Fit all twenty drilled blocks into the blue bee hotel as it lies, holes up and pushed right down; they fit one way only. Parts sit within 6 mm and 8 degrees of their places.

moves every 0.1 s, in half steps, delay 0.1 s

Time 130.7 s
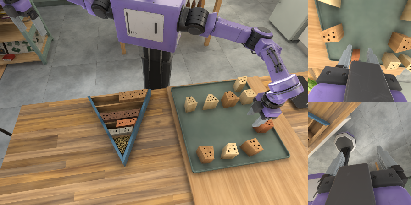C555 R369611420500600500405500530094e363597493 L611664339499600500492500600045e618623422

L608514501
L577520502
L543516501
hold
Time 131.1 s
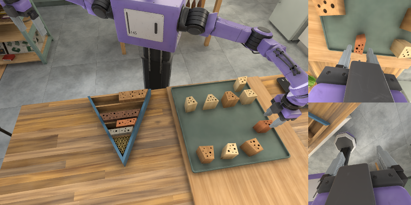C555 R369611420500600500405500530094e363597493 L625667339500600500493500600045e618623422

hold
hold
hold
L500514500
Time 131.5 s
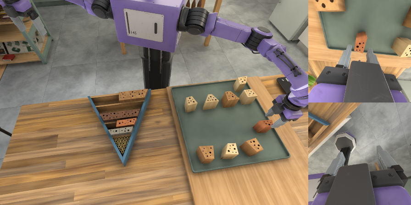C555 R369611420500600500405500530094e363597493 L626667339500600500492500600045e618623422

L500526500
L499534501
L500532500
L499524501
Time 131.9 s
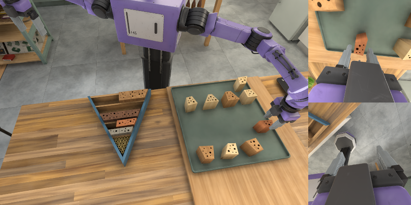C555 R369611420500600500405500530094e363597493 L626672339500600500492500600045e618624423

hold
L500504500
L500502500500500500460
L500500500500500500460
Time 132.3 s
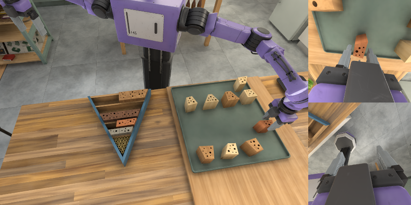C555 R369611420500600500405500530094e363597493 L626674339500600500492500600031e618625423

L500500500500500500469
hold
L500496500
L500480500
L500460500
L500430500
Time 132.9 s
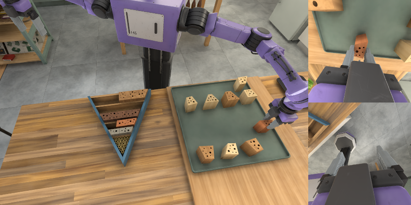C555 R369611420500600500405500530094e363597493 L626672339500600500492500600031e618624423

L497410500
L486402501
L466410502
L432436500
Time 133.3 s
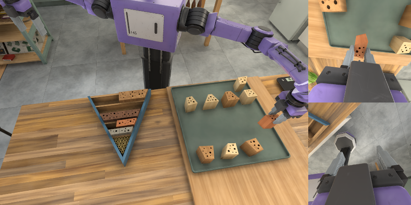C555 R369611420500600500405500530094e363597493 L625658339500600500492500600031e618620421

L400464500
L377484501
L367492503
L364496503500498503500
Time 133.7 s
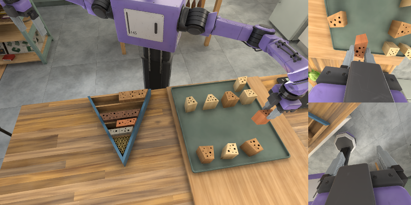C555 R369611420500600500405500530094e363597493 L608651339501600500492500600031e618618420

L364496503
L366498502
L366498502501498501500
L366498502
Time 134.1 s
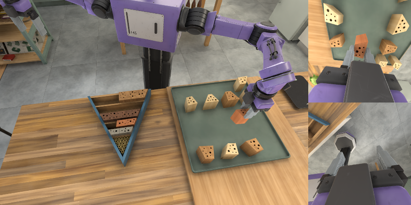C555 R369611420499600500405500530094e363597493 L585650340501600500492500600031e616611415

L364498503
L364498503500498503500
L364498503
L364500503
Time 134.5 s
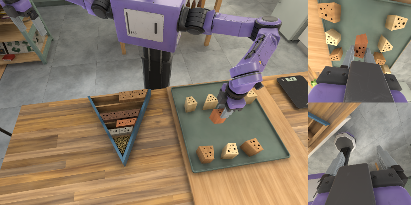C555 R369611420499600500405500530094e363597493 L562650340501600500490500600031e609600407

L366500502499498501500
L366500502
L364500501499498501500e421452444
L363500502500498503500e414458446
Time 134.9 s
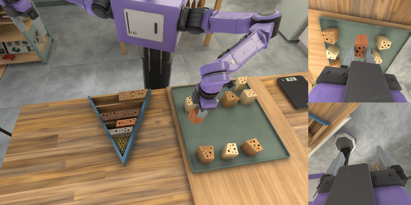C555 R369611420499600500405500530094e363597493 L539650340501600500489500599031e597589397

L364502503e410466448
L366502502500498503500e403468452
L366502502499498501500e397474455
L364502501e392478461
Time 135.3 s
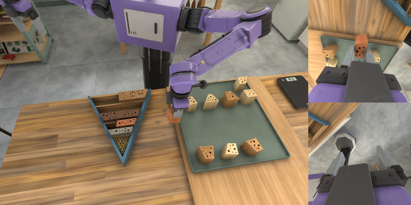C555 R369611420499600500405500530094e363597493 L518650341501600501489500599031e585584390

L363502502499498501500e388486466
L363502502e385492471
L364504503500498503500e384500476
L364504501499498501500e382508481
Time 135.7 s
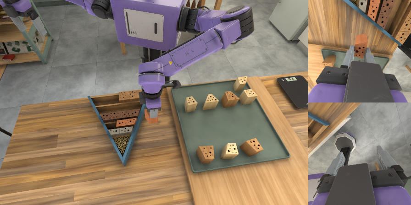C555 R369611420500600500405500530094e363597493 L492650341501600500488500599031e560581383

L366504502499496501500
L366504502
L368506502
L377512501
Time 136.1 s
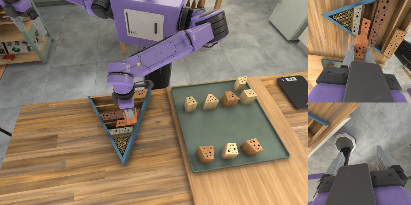C555 R369611420499600500405500530094e363597493 L469651341501600501486499599031e538584381

L393520502
L424530501
L455536499e460538502
L481528497e483524498
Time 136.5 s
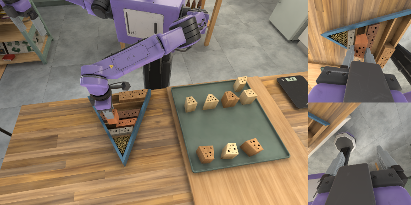C555 R369612420500600500405500530094e363597493 L452655342501600501486500599031e523590383

hold
hold
hold
hold
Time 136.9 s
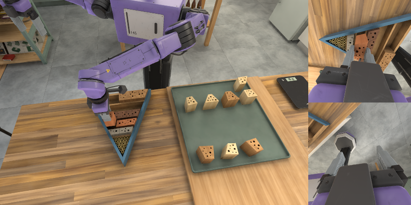C555 R369611420500600500405500530094e363597493 L450657341500600500486500599031e522592383

L499508501
L501516501
L501522501
L501524501
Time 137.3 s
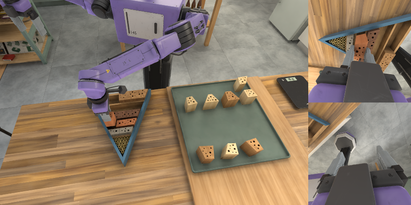C555 R369611420500600500405500530094e363597493 L450659341500600500486500599031e522592383

L500522500
L499522501
L500522500
L501522501
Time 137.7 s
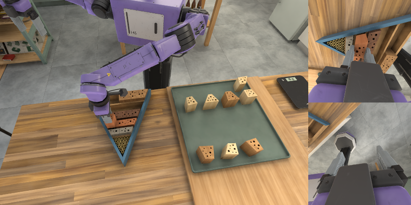C555 R369611420500600500405500530094e363597493 L450663341500600500486500599031e522594382

L501522501
L501522501
L500528500
L500534500
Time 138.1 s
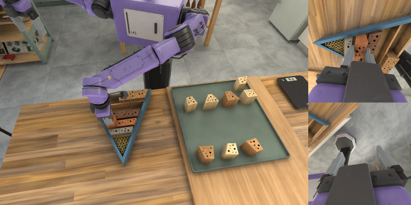C555 R369611420500600500405500530094e363597493 L450667342500600500486500599031e522596382

L500538500
L500538500
L500532500
L500526500e501518496
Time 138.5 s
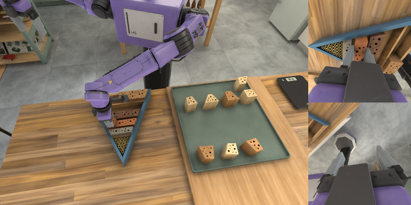C555 R369611420500600500405500530094e363597493 L450673341500600500486500599031e521598381

L500516500
hold
hold
hold
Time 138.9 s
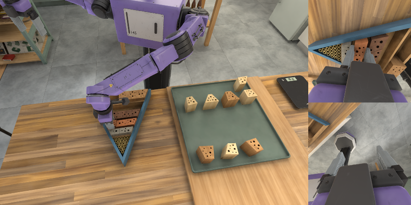C555 R369611420500600500405500530094e363597493 L450677341500600500486500599031e521600381

L501500501501500501510
L501500501501500501507
L501498501
L500490500
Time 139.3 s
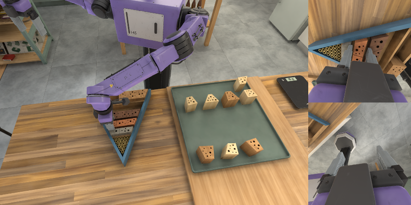C555 R369611420500600500405500530094e363597493 L450677341500600500486500599038e521600381

L500482500
L500482500
L500488500499500499475
L500502500
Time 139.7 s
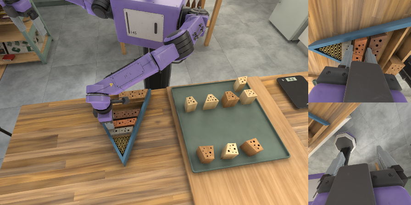C555 R369611420500600500405500530094e363597493 L450674341500600500486500599023e521599381

L500514500500500500500
L500520500
L500516500
hold
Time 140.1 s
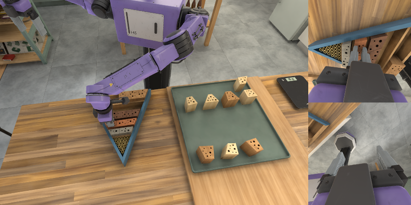C555 R369611420500600500405500530094e363597493 L450676341500600500486500599013e521600381

L501500501
L503482500
L508460500500500500540
L531438493500500500540
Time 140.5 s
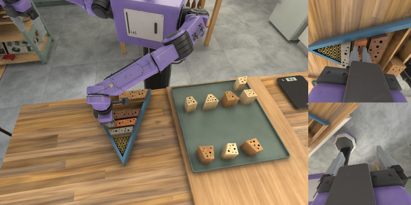C555 R369611420500600500405500530094e363597493 L450675341500600500486500599015e522599381

L560430490500498500536
L596444484e593450487
L621468480500496500500e611462485
L635486477e620474487
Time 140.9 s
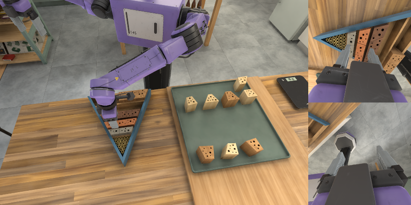C555 R369612420500600500405500530094e363597493 L461665340500600500485500599053e536590379

L638494477501496499500e617480496
L638496477501496499500e613484503
L638498477501494499500e611490509
L638498477e608496515
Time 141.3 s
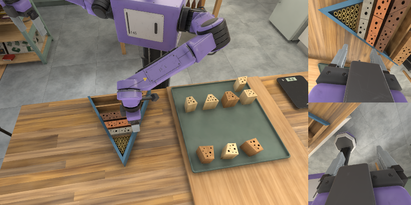C555 R369611420500600500405500530094e363597493 L485664335499600500482500598066e556587379

L639498478501496499500e606500521
L640500477501496499500e602506525
L639500475501496499500e596512528
L638500477501494499500e592518530
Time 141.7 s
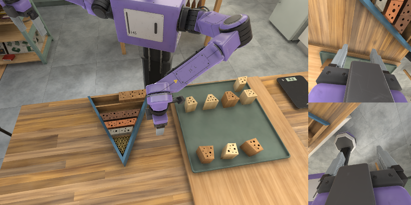C555 R369611420500600500405500530094e363597493 L509663331499600500480500598066e574588383

L638500477
L639500478501496499500
L639502478501496499500
L638502477500494500500
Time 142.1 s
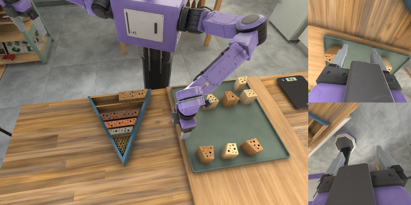C555 R369611420500600500405500530094e363597493 L532663327499600500477500597066e589591389

L638502477e563532535
L638502477499496499500e555532534
L638504477500496497500e547530532
L638504477500496497500e538528527
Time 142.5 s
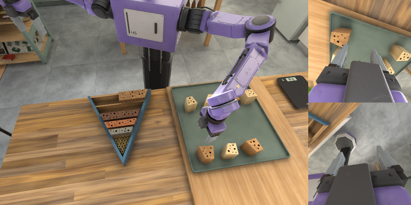C555 R369611420500600500405500530094e363597493 L556663323499600500475500597066e599596396

L638504477501494499500e531526523
L638504477
L635504477500496500500
L635506477499496499500
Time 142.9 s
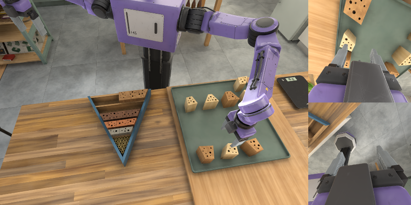C555 R369611420500600500405500530094e363597493 L580664319499600500472499596066e604600399

L631508478
L605514482500498497500
L574518487
L541516491
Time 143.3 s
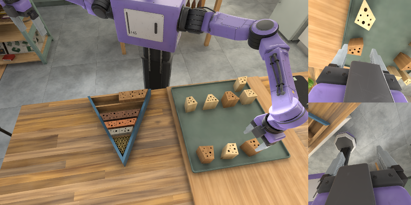C555 R369611420500600500405500530094e363597493 L599665316499600500470500596066e604602399

hold
hold
hold
hold
